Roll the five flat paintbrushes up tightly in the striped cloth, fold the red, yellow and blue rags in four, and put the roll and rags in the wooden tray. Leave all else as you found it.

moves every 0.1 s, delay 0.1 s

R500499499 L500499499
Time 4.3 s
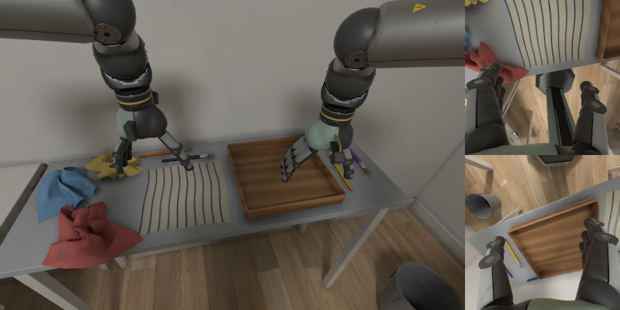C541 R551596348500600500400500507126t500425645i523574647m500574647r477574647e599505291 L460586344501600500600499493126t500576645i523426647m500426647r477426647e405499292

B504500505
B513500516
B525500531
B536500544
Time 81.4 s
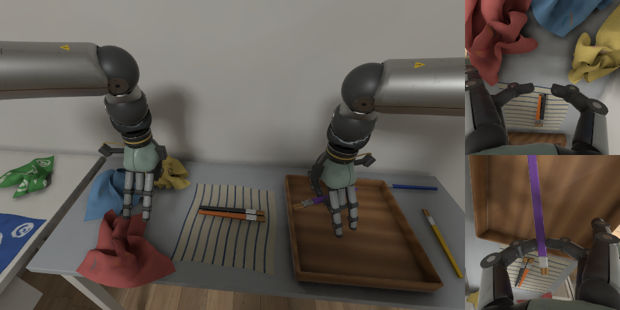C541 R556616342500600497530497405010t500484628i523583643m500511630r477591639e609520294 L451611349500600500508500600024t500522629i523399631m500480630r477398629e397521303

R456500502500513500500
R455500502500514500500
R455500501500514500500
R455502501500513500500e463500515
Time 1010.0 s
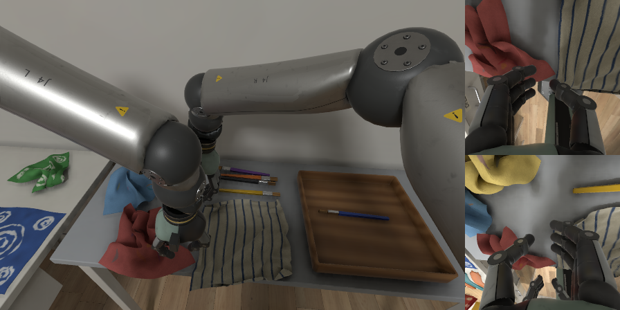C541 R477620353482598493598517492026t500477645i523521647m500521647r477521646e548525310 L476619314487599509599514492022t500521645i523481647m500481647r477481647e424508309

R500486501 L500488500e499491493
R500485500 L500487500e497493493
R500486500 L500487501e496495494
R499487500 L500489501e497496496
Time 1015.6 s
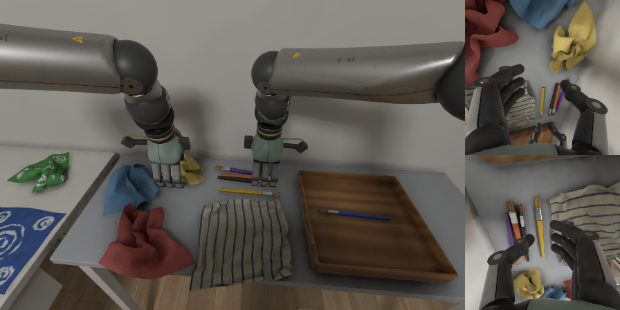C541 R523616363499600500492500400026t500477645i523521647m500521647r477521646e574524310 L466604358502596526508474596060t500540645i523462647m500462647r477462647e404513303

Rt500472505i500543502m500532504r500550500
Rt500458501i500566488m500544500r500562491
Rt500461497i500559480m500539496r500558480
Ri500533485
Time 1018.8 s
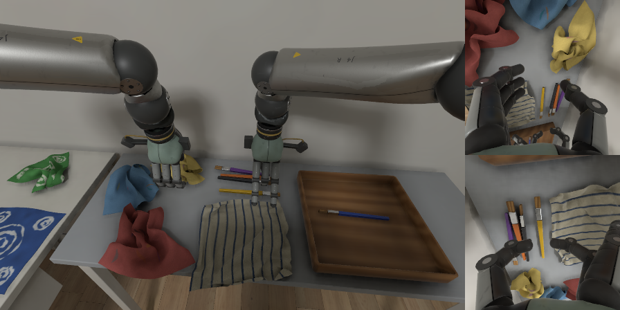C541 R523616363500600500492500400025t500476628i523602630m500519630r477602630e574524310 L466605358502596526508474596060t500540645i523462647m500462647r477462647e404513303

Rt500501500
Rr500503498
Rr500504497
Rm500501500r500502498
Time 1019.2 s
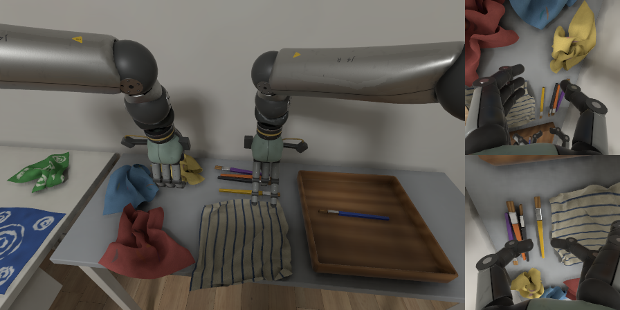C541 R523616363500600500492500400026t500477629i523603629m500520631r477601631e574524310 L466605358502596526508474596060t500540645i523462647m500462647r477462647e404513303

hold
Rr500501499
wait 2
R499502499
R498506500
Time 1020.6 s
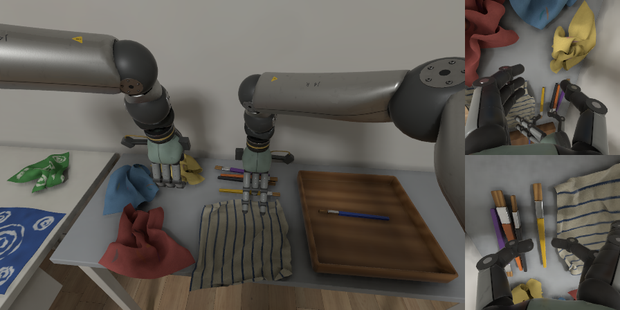C541 R517630365500600496492496400026t500477629i523603629m500521631r477601630e565534314 L466604358502596526508474596060t500540645i523462647m500462647r477462647e404513303

R498515499
R500508499
hold
R501503498
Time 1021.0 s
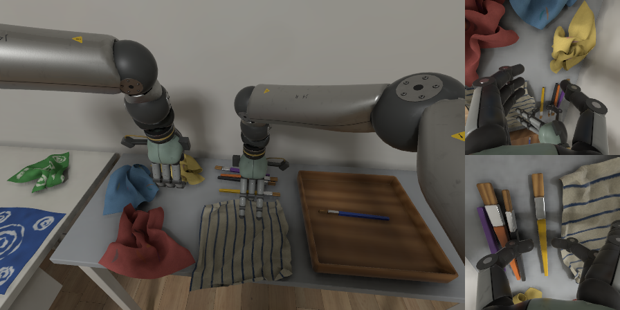C541 R515636365500600495492495400026t500478628i523603629m500521631r477601630e563538315 L466604358502596526508474596060t500540645i523462647m500462647r477462647e404513303

L501500500
hold
Rt500499501
R501501498
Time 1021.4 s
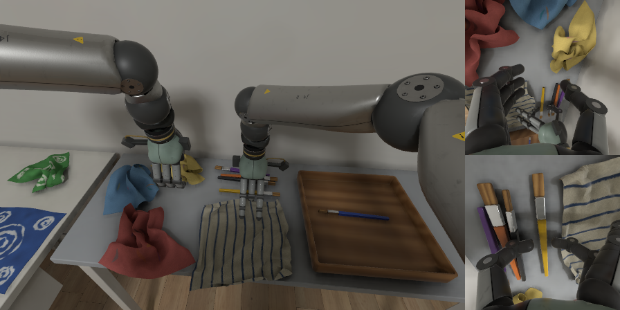C541 R515636366500600496492496400026t500478628i523603629m500521631r477601630e563538315 L466605358502596526508474596060t500540645i523462647m500462647r477462647e404513303

Rt500499502
R501500498
hold
hold
Rt500499501
hold
R501500498
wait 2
Rt500503500m500496500r500501499
Rt500505500m500495500
Rm500495500
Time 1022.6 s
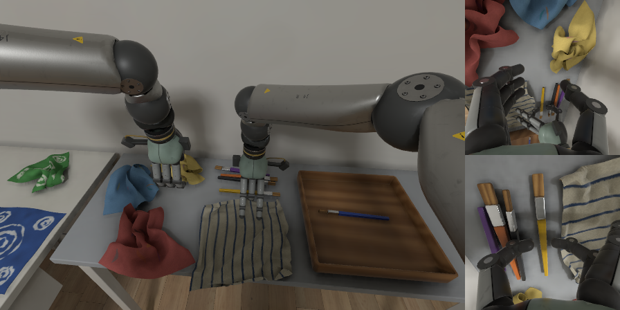C541 R515636366500600495492495400024t500478629i523603629m500519631r477601631e563538315 L466605358502596526508474596060t500540645i523462647m500462647r477462647e404513303

Rt500504500m500495500
Rt500504500m500495500
Rm500495500
Rt500504499m500495500
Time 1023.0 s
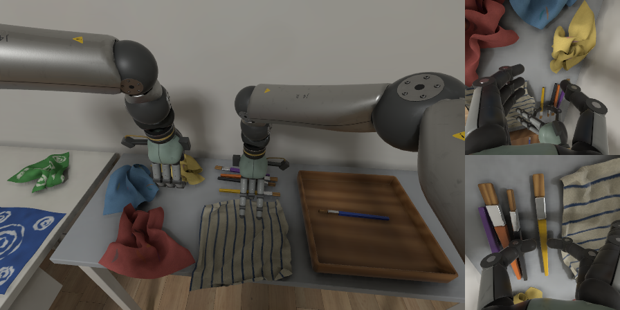C541 R515636366500600495492495400013t500482630i523603629m500513631r477601631e563537315 L466605358502596526508474596060t500540645i523462647m500462647r477462647e404513303

R501500498t500504499m500495500
Rt500504500m500495500
Rt500504500m500495500
Rt500504500m500496500
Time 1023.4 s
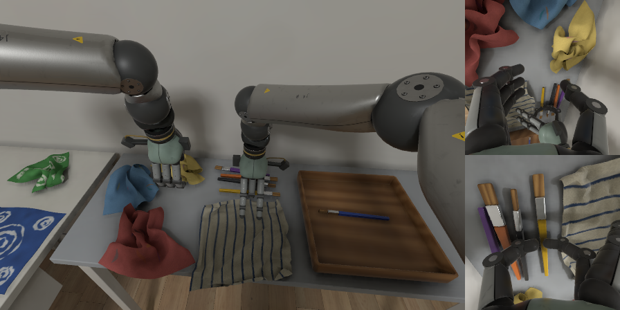C541 R516636365500600495492495400004t500486629i523603629m500508631r477601631e563538315 L466605358502596526508474596060t500540645i523462647m500462647r477462647e404513303

Rt500505500
Rt500505500
Rt500505500
Rt500501499m500497499
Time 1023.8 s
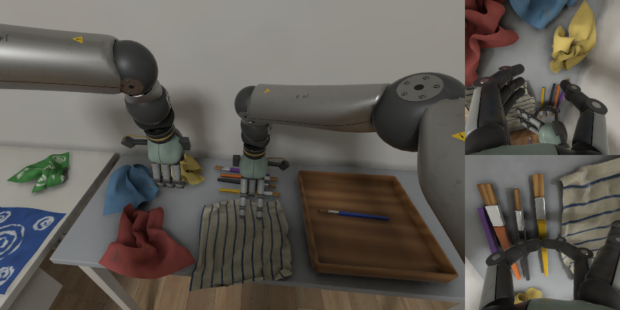C541 R516636365500600495492495400000t500490630i523603629m500505631r477601631e563538315 L466605358502596526508474596060t500540645i523462647m500462647r477462647e404513303

R501501498t500502498i500496503m500495497r500499500
Ri500494505r500498502
R501500499i500494505r500498502
Ri500495504m500496498r500499501
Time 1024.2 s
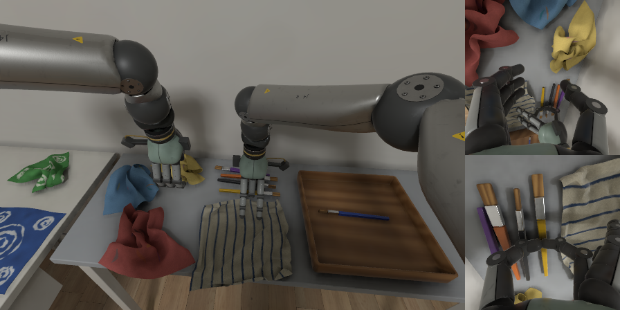C541 R516636365500600495492495400000t500491629i523598632m500505631r477598634e563538315 L466605358502596526508474596060t500540645i523462647m500462647r477462647e404513303

Ri500494504
R500500498r500499501
Ri500497502
Rt500501499m500497498r500499501
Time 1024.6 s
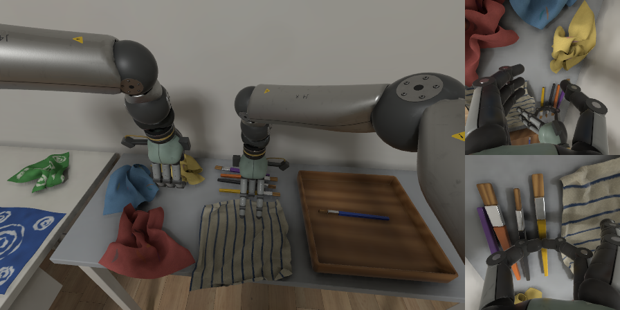C541 R515636365500600495492495400000t500491629i523592637m500505631r477597634e563538315 L466605358502596526508474596060t500540645i523462647m500462647r477462647e404513303

Ri500499501
hold
R501500499t500501499
hold
R501499499
R501496499
R501494499t500501499m500498498
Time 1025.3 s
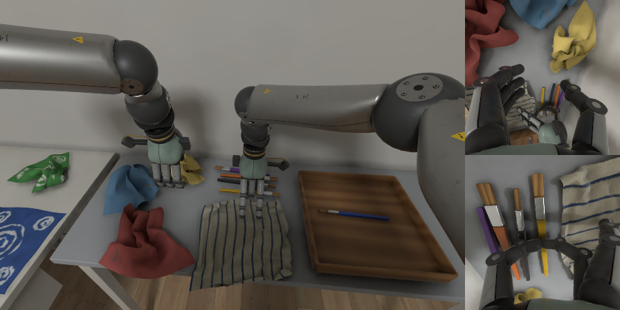C541 R515636365500600495492495400000t500490629i523591638m500504630r477596635e563538315 L466605358502596526508474596060t500540645i523462647m500462647r477462647e404513303

R501492499
R501490498t500501499
R501488498m500498499
R501487499
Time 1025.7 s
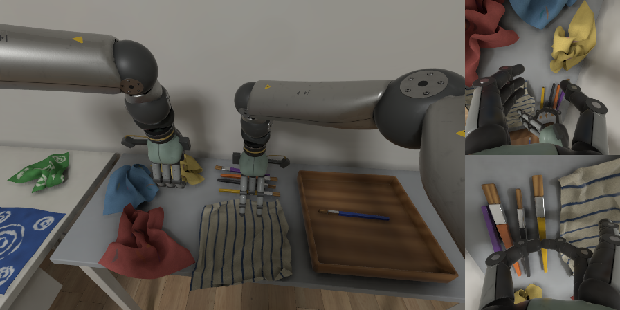C541 R515633365500600495492495400000t500490628i523591638m500505630r477596635e563536314 L466605358502596526508474596060t500540645i523462647m500462647r477462647e404513303

R501486499
R501489499
hold
hold
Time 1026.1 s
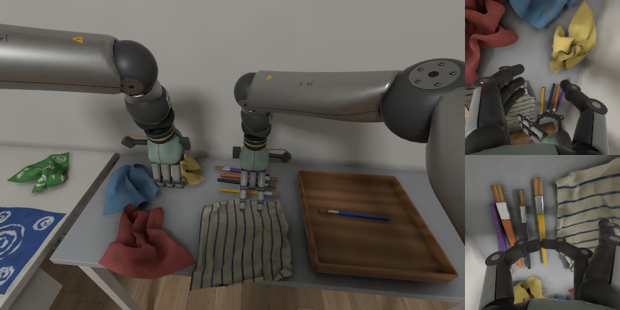C541 R516628365500600495492495400000t500490628i523591638m500505630r477596635e563533314 L466605358502596526508474596060t500540645i523462647m500462647r477462647e404513303

hold
Rt500497503i500501500m500502503
R500498498t500481512i500505496m500519511r500503498
Rt500455517i500509493m500548517r500504496
Rt500450512i500509492m500553512
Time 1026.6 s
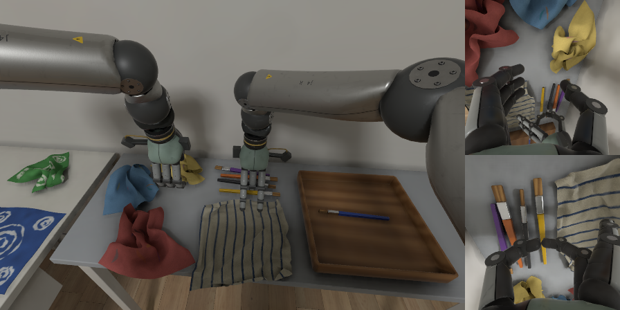C541 R515628365500600495492495400006t500486632i523593637m500509635r477597635e563533314 L466605358502596526508474596060t500540645i523462647m500462647r477462647e404513303

R501499499t500463505i500507494m500539504r500504497
Rt500479500r500503498
Rt500491499m500506499
Rt500497499r500504496
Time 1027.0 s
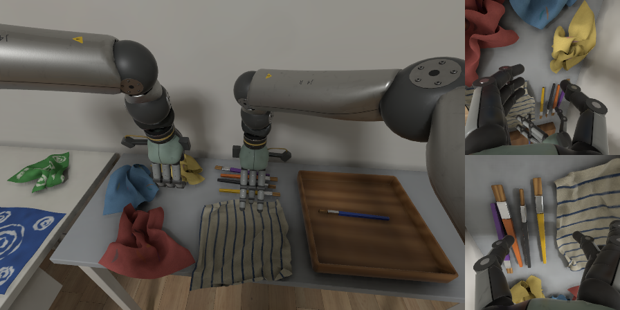C541 R515627365500600495492495400104t500439646i523602629m500561647r477598633e563533314 L466605358502596526508474596060t500540645i523462647m500462647r477462647e404513303

Rr500504496
R501498499
R501496499
R501496500
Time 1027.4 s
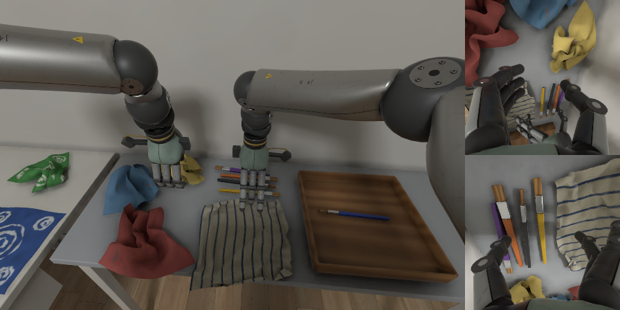C541 R515627365500600495492495400108t500437645i523602629m500562647r477602630e563533314 L466605358502596526508474596060t500540645i523462647m500462647r477462647e404513303

R501497501
R500498501
R500498502
R501498502
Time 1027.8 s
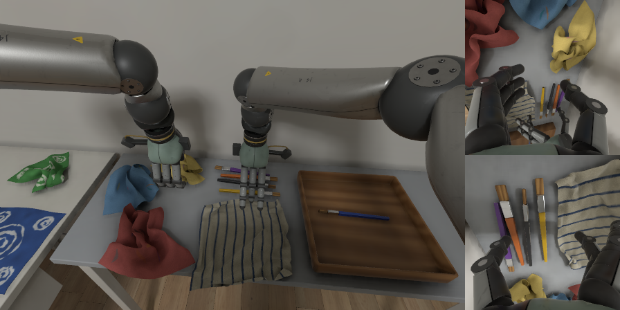C541 R515626366500600495493495400108t500436645i523602629m500562647r477603629e562532314 L466605358502596526508474596060t500540645i523462647m500462647r477462647e404513303

R501499502
R501499502
R500499503501499500500
R500499503
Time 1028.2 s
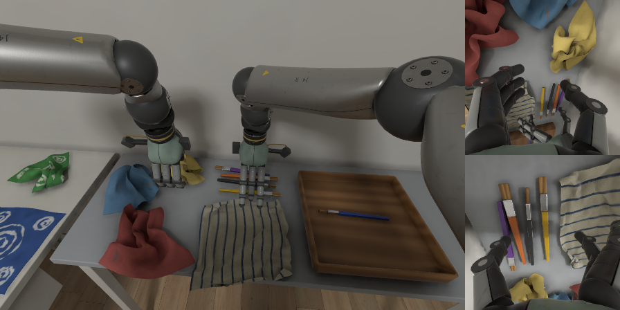C541 R515626368500600495492495400108t500436645i523602629m500562647r477603629e561532314 L466605358502596526508474596060t500540645i523462647m500462647r477462647e404513303

R500499502
R500500502
R501500502
R501499502
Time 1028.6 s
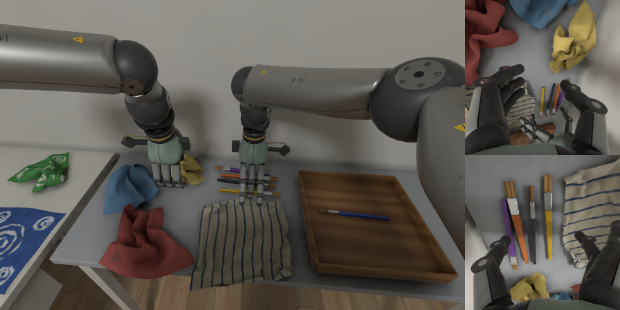C541 R515626369500600496493496400108t500436645i523602629m500562647r477603629e559533314 L466605358502596526508474596060t500540645i523462647m500462647r477462647e404513303

R501499503501499501500
R501499503
R501499502
R500499502
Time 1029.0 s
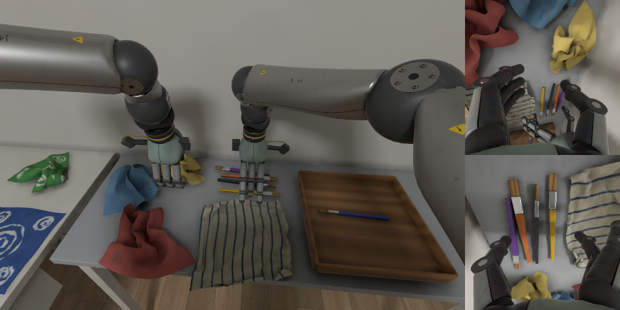C541 R515626371499600496494496400108t500436645i523602629m500562647r477603629e558533314 L466605358502596526508474596060t500540645i523462647m500462647r477462647e404513303

R500500502
R500500502
R501499502500499500500
R501499502
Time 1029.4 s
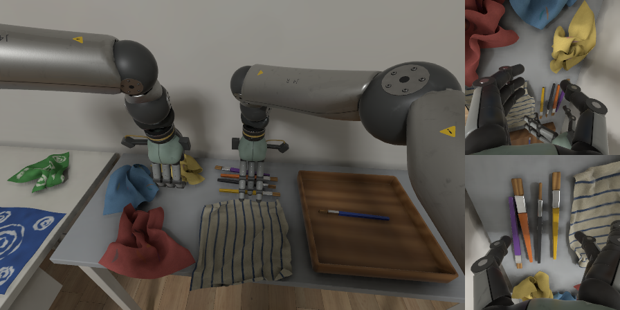C541 R514626373499600496494496400108t500436645i523602629m500562647r477603629e556534314 L466605358502596526508474596060t500540645i523462647m500462647r477462647e404513303

R501500502
R500500502
R500499502
R501499501
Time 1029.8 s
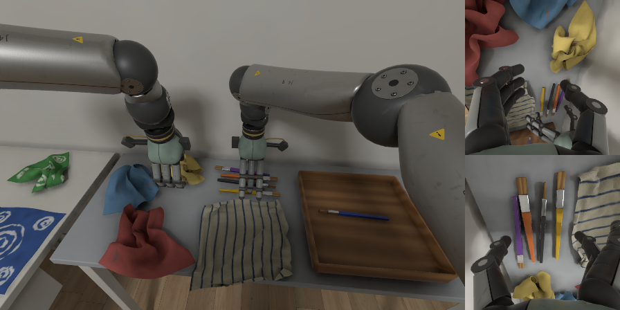C541 R514626374499600496495496400108t500436645i523602629m500562647r477603629e554535314 L466605358502596526508474596060t500540645i523462647m500462647r477462647e404513303

R501499501501500500500
R501500500
hold
hold
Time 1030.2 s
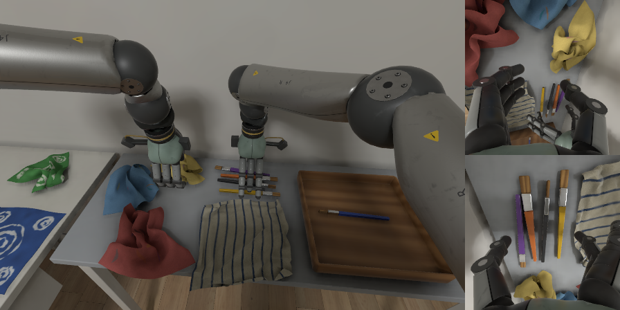C541 R514626375499600497495497400108t500436645i523602629m500562647r477603629e553535314 L466605358502596526508474596060t500540645i523462647m500462647r477462647e404513303

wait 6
R502499497
R502499494499500500500
R503498490498500500500
R504498487497501500500
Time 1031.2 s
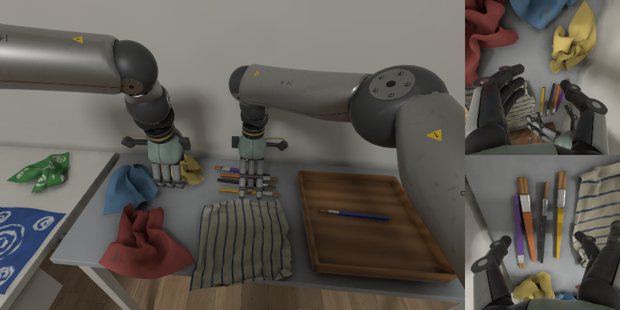C541 R515626374500600496495496400108t500436645i523602629m500562647r477603629e554535314 L466605358502596526508474596060t500540645i523462647m500462647r477462647e404513303

R505498484497501500500
R505498482496501501500
R506498481496501501500
R505499482496501500500e506495499
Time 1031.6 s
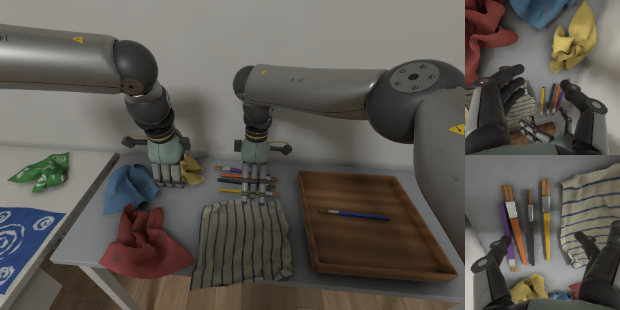C541 R516625367499600491494490401108t500436645i523602629m500562647r477603629e558533314 L466605358502596526508474596060t500540645i523462647m500462647r477462647e404513303

R504503484497501500500e504495499
R503507487497501500500e502500500
R503510492
R502511496
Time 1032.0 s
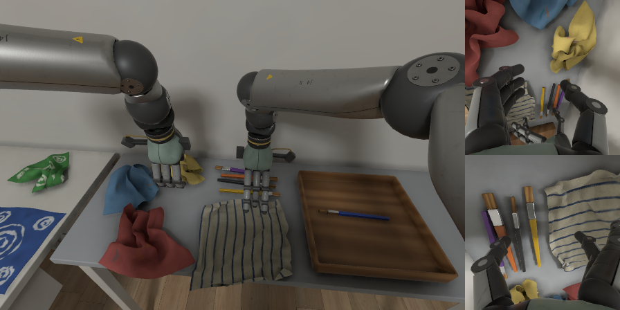C541 R518628362499599486493486401108t500436645i523602629m500562647r477603629e562531313 L466605358502596526508474596060t500540645i523462647m500462647r477462647e404513303

R501510498
R501506498
hold
hold
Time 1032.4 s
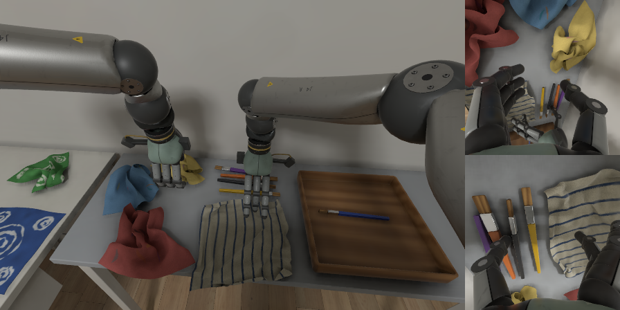C541 R518631361499599486492486401108t500436645i523602629m500562647r477603629e563534314 L466605358502596526508474596060t500540645i523462647m500462647r477462647e404513303

R500499499
hold
hold
R501499499
R500499501
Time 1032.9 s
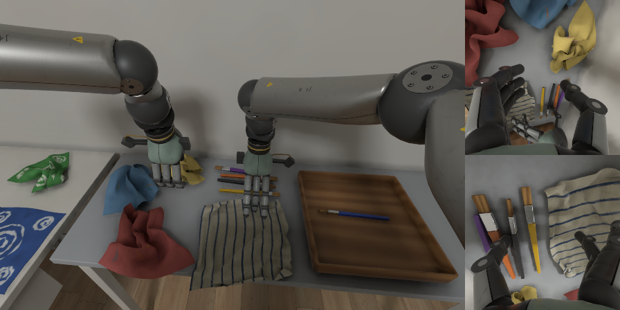C541 R518631361499599486493486401108t500436645i523602629m500562647r477603629e563534314 L466605358502596526508474596060t500540645i523462647m500462647r477462647e404513303

R500499503
R499500505
R499500506
R499499507
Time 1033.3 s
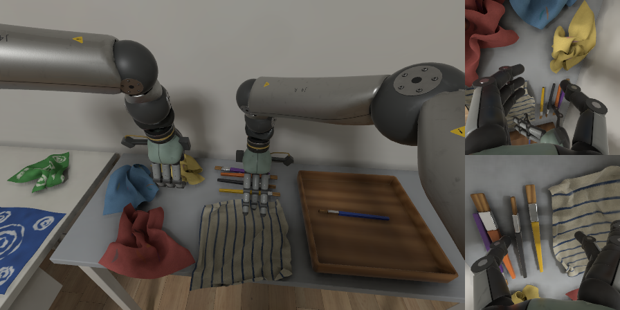C541 R517631363499599486492486401108t500436645i523602629m500562647r477603629e561534314 L466605358502596526508474596060t500540645i523462647m500462647r477462647e404513303

R500499508
R500499507
R498499502
R498499496
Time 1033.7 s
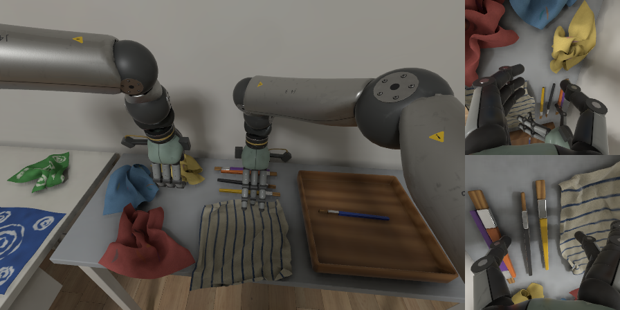C541 R517631367499599486493486401108t500436645i523602629m500562647r477603629e556536314 L466605358502596526508474596060t500540645i523462647m500462647r477462647e404513303

R497499492
R498499491
R498499490
R499499490
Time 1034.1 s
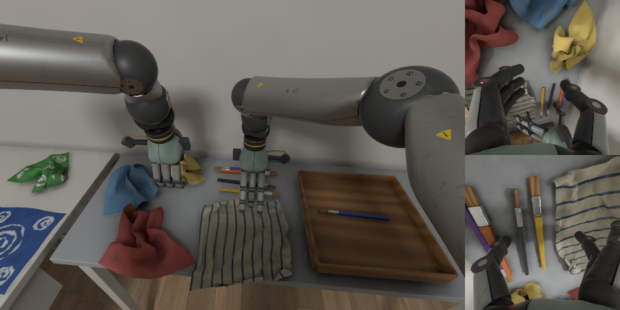C541 R515631364499599486493486401108t500436645i523602629m500562647r477603629e557535314 L466605358502596526508474596060t500540645i523462647m500462647r477462647e404513303

R500499490
R500499489
R500499489
R500499489
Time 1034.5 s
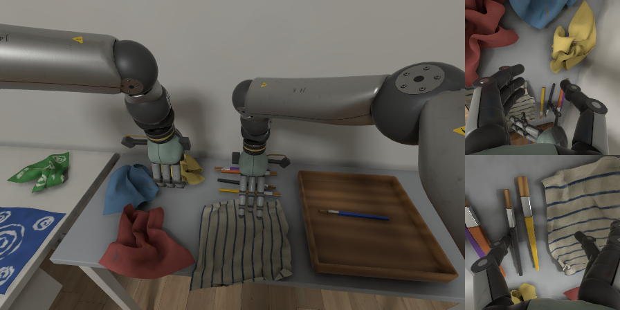C541 R515631360499599486492486401108t500436645i523602629m500562647r477603629e561534314 L466605358502596526508474596060t500540645i523462647m500462647r477462647e404513303

R500500491
R500500492
R500499494
R501499495
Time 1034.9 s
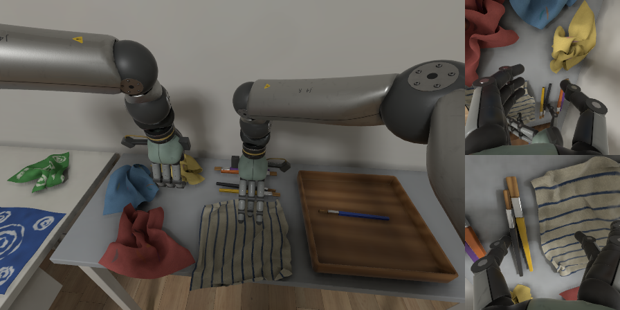C541 R514631357499599486492486401108t500436645i523602629m500562647r477603629e563534314 L466605358502596526508474596060t500540645i523462647m500462647r477462647e404513303

hold
hold
hold
R500499499t500504500m500497500
R501498499t500507500m500493500
